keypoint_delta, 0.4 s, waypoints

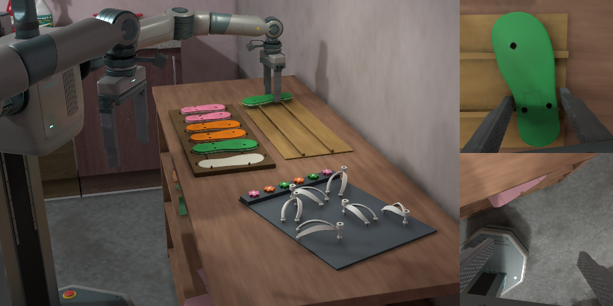R -230 502 1252, 0 100 0, -31 0 -95, 128. L 139 722 2292, 0 100 0, -36 0 93, 73. Base. Camera 753, -1 38 92, 100 3 0

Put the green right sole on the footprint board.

R500500500 L501501500512499468487499532 B500500500
